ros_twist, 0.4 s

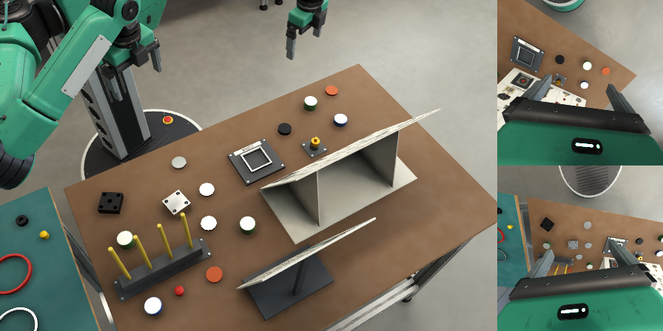R 392 -163 347, 0 0 -100, 0 100 0, 110. L 557 268 270, 0 0 -100, 0 100 0, 110. Camera 1061 -549 1080, -36 42 -83, 76 65 0

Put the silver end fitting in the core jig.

right_twist: {linear: {x: 0.076, y: -0.089, z: -0.025}, angular: {x: 0.00, y: 0.00, z: -0.14}}
right_gripper: {position: 0.094}
left_twist: {linear: {x: 0.004, y: -0.130, z: -0.044}, angular: {x: -0.01, y: 0.00, z: -0.06}}
left_gripper: {position: 0.105}
